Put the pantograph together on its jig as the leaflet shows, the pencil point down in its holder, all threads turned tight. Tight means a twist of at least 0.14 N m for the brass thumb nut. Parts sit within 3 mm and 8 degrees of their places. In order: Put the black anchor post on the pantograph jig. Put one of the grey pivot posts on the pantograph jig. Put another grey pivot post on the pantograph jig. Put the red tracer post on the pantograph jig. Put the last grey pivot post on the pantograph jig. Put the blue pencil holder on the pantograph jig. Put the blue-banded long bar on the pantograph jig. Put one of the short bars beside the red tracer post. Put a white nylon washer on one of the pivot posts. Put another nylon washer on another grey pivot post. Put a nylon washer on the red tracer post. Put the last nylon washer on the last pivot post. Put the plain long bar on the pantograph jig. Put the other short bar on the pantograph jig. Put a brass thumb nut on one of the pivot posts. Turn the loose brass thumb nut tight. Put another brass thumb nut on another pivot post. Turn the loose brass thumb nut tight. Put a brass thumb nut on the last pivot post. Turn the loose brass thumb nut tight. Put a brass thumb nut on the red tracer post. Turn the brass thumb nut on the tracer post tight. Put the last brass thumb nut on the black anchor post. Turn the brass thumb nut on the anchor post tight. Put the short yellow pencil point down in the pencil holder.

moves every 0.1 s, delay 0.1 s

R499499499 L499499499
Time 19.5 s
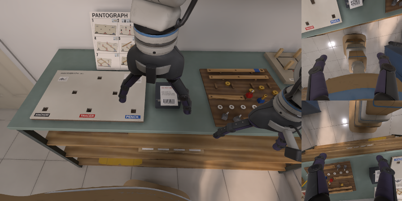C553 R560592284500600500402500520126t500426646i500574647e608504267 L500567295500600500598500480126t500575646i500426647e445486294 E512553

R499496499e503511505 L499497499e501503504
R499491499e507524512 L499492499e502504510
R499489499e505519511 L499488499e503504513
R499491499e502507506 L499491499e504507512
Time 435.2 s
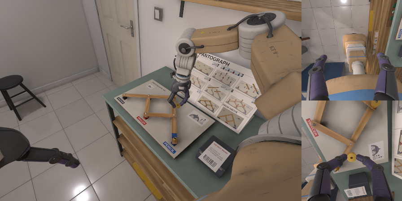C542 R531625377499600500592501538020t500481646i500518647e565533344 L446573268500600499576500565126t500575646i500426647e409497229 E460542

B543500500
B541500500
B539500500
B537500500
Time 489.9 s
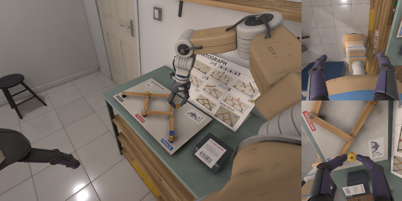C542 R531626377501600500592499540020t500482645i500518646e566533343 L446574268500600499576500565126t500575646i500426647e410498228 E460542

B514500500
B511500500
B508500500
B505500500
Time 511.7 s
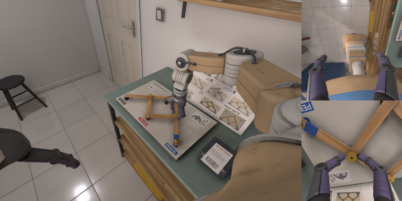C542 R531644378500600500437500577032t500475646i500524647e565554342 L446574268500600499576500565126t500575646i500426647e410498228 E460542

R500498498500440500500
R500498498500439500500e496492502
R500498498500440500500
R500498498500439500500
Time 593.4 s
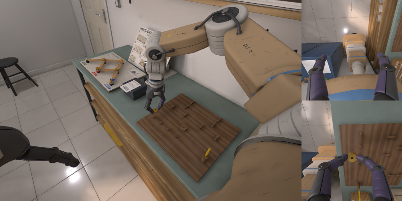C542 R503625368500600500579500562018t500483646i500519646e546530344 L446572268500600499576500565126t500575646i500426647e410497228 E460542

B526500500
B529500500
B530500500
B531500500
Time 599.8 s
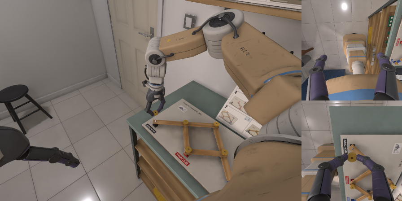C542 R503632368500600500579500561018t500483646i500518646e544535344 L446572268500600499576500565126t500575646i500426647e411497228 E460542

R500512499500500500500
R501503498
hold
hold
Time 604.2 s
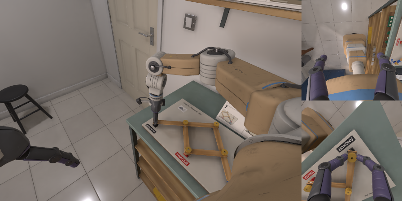C542 R504643368500600500502500600019t500483646i500518646e547555343 L446572268500600499576500565126t500575646i500426647e411497228 E460542

Rt500505498i500493498
Rt500502499i500498499
Rt500499500i500501500
Rt500497500i500503500
Rt500495500i500505500
R500498499500500500500t500492500i500506501
R500498498t500495500i500503501
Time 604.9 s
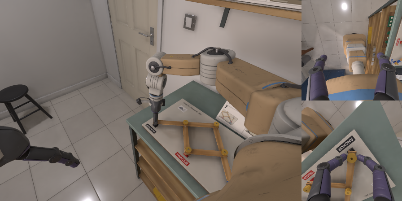C542 R504643368500600500502500600028t500478646i500522646e546555343 L446572268500600499576500565126t500575646i500426647e411497228 E460542

Rt500498500
R500498498500496500500
R501498499500476500500e496494501
R501498499500455500500
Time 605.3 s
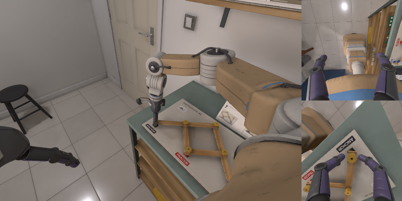C542 R504643368500600500496500600033t500474646i500525647e546554343 L446572268500600499576500565126t500575646i500426647e411497228 E460542

R501498498500444500500
R500498498500441500500
R500498498500441500500
R499498498500440500500e493491501
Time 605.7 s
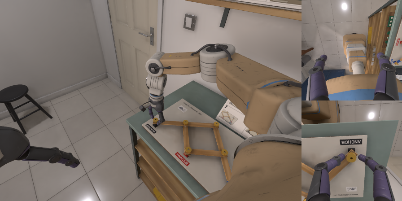C542 R504643368500600500426500567033t500474646i500525647e546551344 L446572268500600499576500565126t500575646i500426647e411497228 E460542

R500498498500441500500
R500497498500442500500
R501498498500441500500
R500498498500442500500
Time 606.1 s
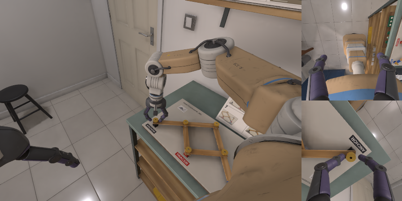C542 R504643368500600499401500487033t500474646i500525647e545547344 L446572268500600499576500565126t500575646i500426647e411497228 E460542

R500498499501442500500e494491500
R500498498501441500500
R500498498500442500500
R500498498500442500500
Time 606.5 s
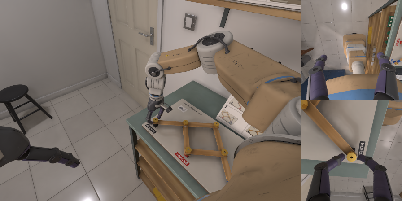C542 R504643368500600500444500417033t500474646i500525647e543544344 L446573268500600499576500565126t500575646i500426647e411497228 E460542

R500498499500441500500
R501498498500440500500e496498500
R501498498500442500500
R501498498500441500500e497501500
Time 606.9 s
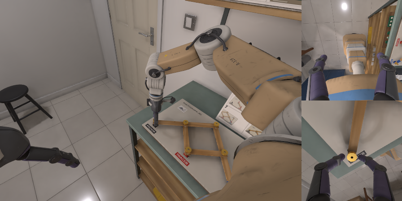C542 R504643368500600499526500403033t500474646i500525647e543541344 L446572268500600499576500565126t500575646i500426647e411497228 E460542

R500498499501441500500e498501499
R500498499501441500500e499504500
R500498498500441500500
R500498498500440500500e497501500
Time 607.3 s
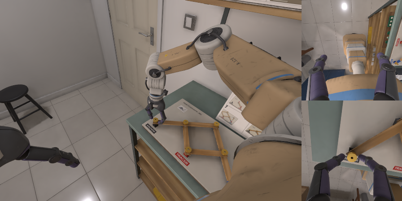C542 R504643368500600500589500455033t500474646i500525647e543541344 L446572268500600499576500565126t500575646i500426647e411497228 E460542

R500498498500441500500
R501498499500441500500e497502501
R500498499500441500500e498504500
R500498499500445500500t500506500i500494500
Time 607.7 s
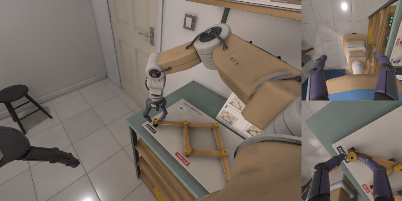C542 R504643368500600500592500538033t500474646i500525647e543542344 L446572268500600499576500565126t500575646i500426647e411497228 E460542

R500498498500465500500
Rt500506500i500494500
Rt500503499i500496499
Rt500506498i500491497
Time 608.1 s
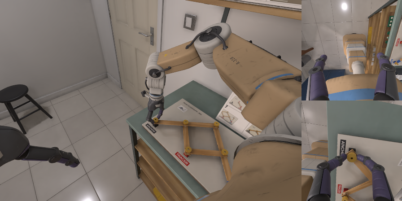C542 R504643368500600500569500573022t500480647i500519647e542541344 L446572268500600499576500565126t500575646i500426647e411497228 E460542

Rt500507497i500489496
R500498498500504500500i500490497
R500498498500524500500t500507498
R500498499500545500500
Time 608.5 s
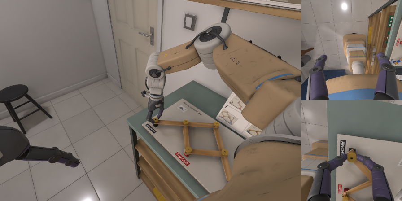C542 R504643368500600500573500568019t500482646i500518646e542541344 L446572268500600499576500565126t500575646i500426647e411497228 E460542

R500498499501557500500
R500498498501559500500
R500498497500560500500
R500498498500559500500
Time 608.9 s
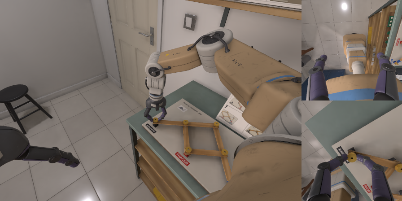C542 R504643368500600500600500494019t500482646i500518647e544546344 L446572268500600499576500565126t500575646i500426647e411497228 E460542

R500498498500559500500
R500499498500560500500
R501499498500561500500
R500498498500560500500
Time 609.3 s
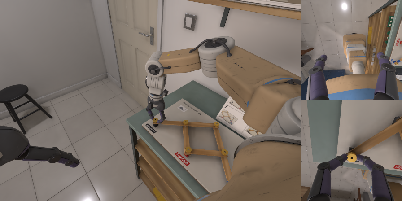C542 R504643368500600500560500420019t500482646i500518647e546550344 L446572268500600499576500565126t500575646i500426647e411497228 E460542

R500498498500559500500
R500498498500559500500
R500499498500560500500e496502500
R500499498500559500500
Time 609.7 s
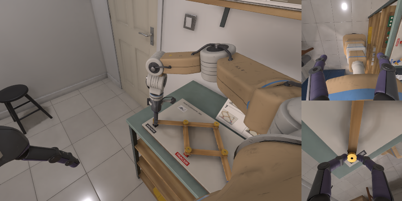C542 R504643368500600500479500402019t500482646i500518647e546552344 L446572268500600499576500565126t500575646i500426647e411497228 E460542

R500498498500560500500e495498501
R500498498500559500500
R499498499500560500500e495500500
R500499499500559500500
